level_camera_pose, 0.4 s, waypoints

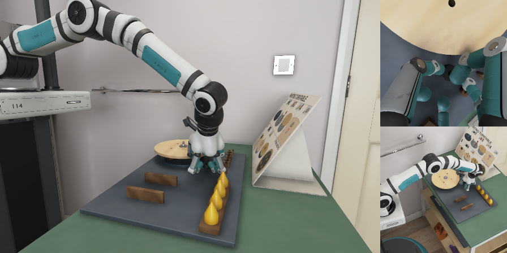R 48 253 632, -1 89 46, 96 14 -25, 28, tips 0 -11 143, 26 -9 108, 16 23 149, -16 22 109, -26 -8 109. Base. Camera 288, 0 19 98, 100 0 0
R512563408499589546596514475028t500500500i500500500m500500500r500500500l500500500 B500500500

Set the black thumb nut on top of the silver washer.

R511547408499589546596514476013t500503498m498495498l501500500
